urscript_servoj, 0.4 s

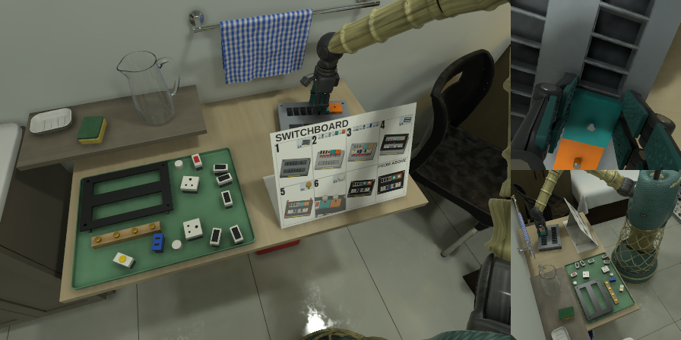R joints 150 50 -16 92 -43 -47 -49, 615 -729 68, -1 0 -100, 60 -80 -1, 46. Torso joints 561. Base. Camera 367 64 800, 31 -47 -82, -83 -55 0
servoj([2.6098, 0.8810, -0.2792, 1.6018, -0.7557, -0.8230, -0.8562])
rq_move(150)
set_torso([0.561])
set_base([0.000, 0.000, 0.0000])

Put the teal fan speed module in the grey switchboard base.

servoj([2.5892, 0.8900, -0.2706, 1.5961, -0.7562, -0.8109, -0.8589])
rq_move(177)
set_base([0.000, 0.000, 0.0001])
